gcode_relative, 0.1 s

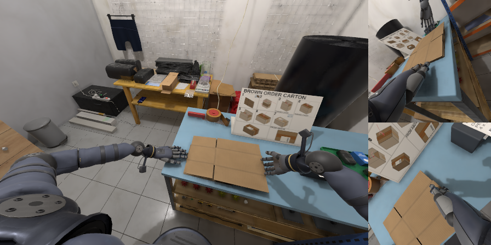R 512 -193 898, 17 87 -47, 39 -50 -78, 32, tips 55 104 74, 26 140 101, 4 161 92, -18 152 88, -40 122 85. L 449 204 746, 12 -21 -97, -48 85 -24, 28, tips 55 -104 74, 26 -143 98, 1 -150 105, -18 -145 97, -40 -122 85. Base. Head 17 43. Camera 127 25 1398, 70 22 -68, 30 -96 0

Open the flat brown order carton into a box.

T1 G91 G1 X-0.4 Y0.5 Z8.5 A0.0 B0.0 C0.0 S15.7
T1 M100 (middle) 0.1 -2.7 2.5
T1 M100 (ring) 0.1 -1.7 1.4
T2 G91 G1 X0.0 Y0.0 Z0.0 A0.0 B0.0 C0.0 S28.3
T2 M100 (middle) 1.2 -0.2 -0.6
